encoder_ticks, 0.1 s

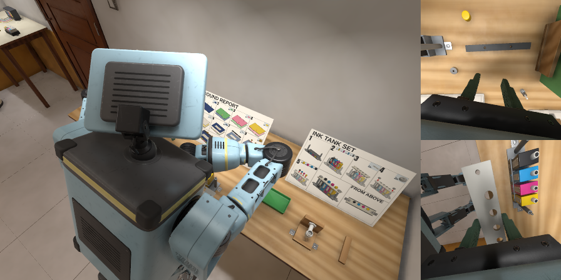R joints 108 12 -98 135 82 -87 33, 234 -24 169, 0 -2 -100, 100 0 0, 47. L joints 93 60 -87 118 76 -82 45, 417 280 113, 0 -1 -100, 23 97 -1, 46. Torso joints 448. Base. Camera -100 -359 1037, 52 37 -77, 58 -82 -1
3278,2181,935,3584,2986,1053,2429,47,3112,2730,1057,3386,2917,1110,2559,46,448,0,0,2048

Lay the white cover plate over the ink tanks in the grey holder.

3272,2132,941,3574,2974,1052,2462,30,3110,2729,1055,3384,2916,1112,2558,46,449,0,0,2048
